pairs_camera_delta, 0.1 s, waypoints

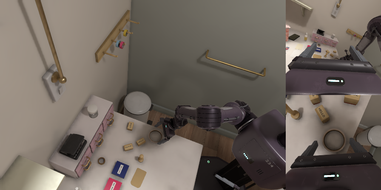R 95 243 1350, -57 52 64, -12 -82 56, 106. L 268 377 859, -82 -46 32, 53 -83 18, 110. Camera 1267, 9 -57 -81

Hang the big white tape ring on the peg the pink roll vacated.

R: position x=-12 y=+12 z=+15 rotation rx=+0.0 ry=+0.3 rz=+0.6 | L: position x=+0 y=+0 z=+0 rotation rx=+0.0 ry=-0.1 rz=+0.0
